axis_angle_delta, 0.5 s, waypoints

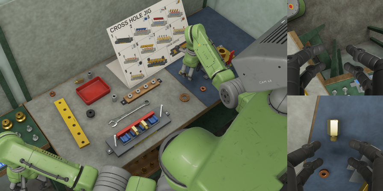R 569 -346 45, 2 -9 -100, 34 -94 10, 47, tips 18 -32 147, 18 31 147, -18 31 146, -18 -31 146. L 476 486 134, 0 0 -100, 40 92 0, 35, tips 18 26 147, 18 -25 146, -18 -26 146, -18 25 146. Base. Camera -101 474 1210, 48 -38 -79, -62 -79 1

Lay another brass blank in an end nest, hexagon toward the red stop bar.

right position: -0.1 0.1 -0.4; rotation: 0.03 -0.29 -0.96 2.1; gripper: 3.8; thumb: 0.0 0.5 0.0; index: 0.0 -0.5 0.0; middle: 0.0 -0.5 0.0; ring: 0.0 0.8 0.0
left position: 0.0 0.0 0.0; gripper: 3.5; thumb: 0.0 0.0 0.0; index: 0.0 -0.1 0.0; middle: 0.0 0.0 0.0; ring: 0.0 0.0 0.0
base: 0.0 0.0 0.0
